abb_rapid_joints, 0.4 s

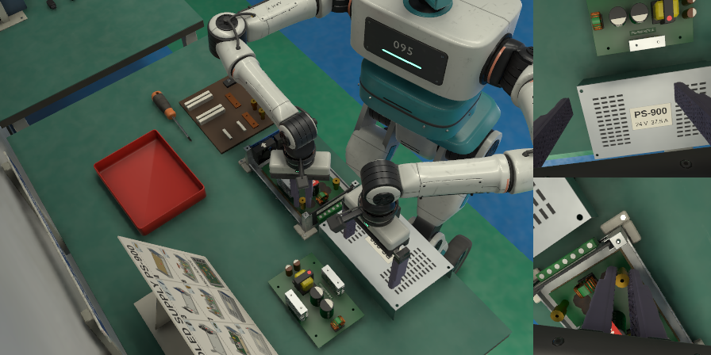R joints 94 21 -97 96 -87 84 -140, 444 -49 54, 0 0 -100, 57 -82 0, 16. L joints 112 34 -105 84 -72 90 -148, 519 191 167, 0 0 -100, -26 -97 0, 128. Torso joints 301. Base. Camera 1035 475 1267, -40 -43 -81, -65 75 -8
T_ROB_R: MoveAbsJ [93.7,20.7,-97.0,95.7,-86.9,83.9,-140.0], vmax, fine, tool0;
T_ROB_R: g_MoveTo 15.7;
T_ROB_L: MoveAbsJ [111.9,34.0,-104.9,83.6,-72.0,89.8,-147.6], vmax, fine, tool0;
T_ROB_L: g_MoveTo 128.0;
Set_torso [301.3];
Set_base [0.0,0.0,0.0];

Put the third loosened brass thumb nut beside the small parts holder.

T_ROB_R: MoveAbsJ [95.6,20.9,-95.5,95.8,-84.9,85.9,-139.5], vmax, fine, tool0;
T_ROB_R: g_MoveTo 0.1;
T_ROB_L: MoveAbsJ [111.9,34.0,-104.9,83.7,-72.0,89.7,-147.6], vmax, fine, tool0;
